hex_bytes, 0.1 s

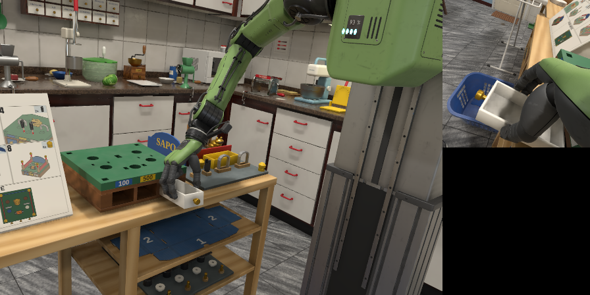R -55 374 839, 17 96 -22, -79 0 -62, 52, tips 16 13 124, 24 79 125, 6 79 125, -10 43 55. Base. Camera 1225, 3 28 96, 99 -12 0

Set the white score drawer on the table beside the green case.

7EE7F980180D7EC8039DA800800800800800800800800800800800800800800800
